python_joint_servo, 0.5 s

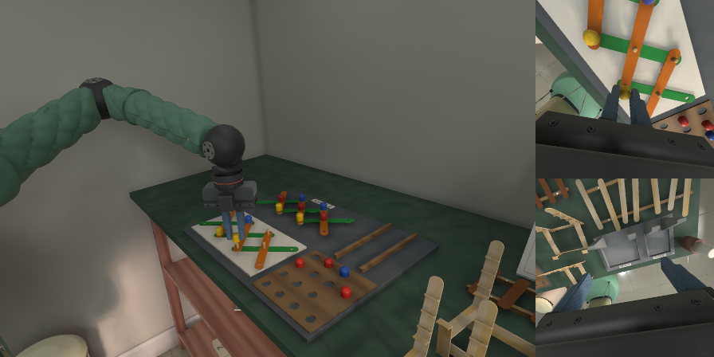R joints -19 123 23 104 120 -83 25, 679 -511 255, 0 0 -100, 0 -100 0, 110. L joints 113 50 -111 129 -81 78 -56, 585 168 56, 0 0 -100, 75 -66 0, 17. Torso joints 461. Base. Camera 309 -446 422, 49 80 -34, 83 -55 -9
right.servo_j([-0.335, 2.149, 0.401, 1.819, 2.099, -1.444, 0.429])
right.gripper.move(0.110)
left.servo_j([1.965, 0.875, -1.937, 2.257, -1.420, 1.369, -0.977])
left.gripper.move(0.017)
torso.move(0.461)
base.move(0.000, 0.000, 0.000)

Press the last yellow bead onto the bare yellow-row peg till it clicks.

left.servo_j([1.948, 0.873, -1.943, 2.258, -1.441, 1.359, -0.970])
left.gripper.move(0.000)
base.move(0.000, 0.000, -0.001)
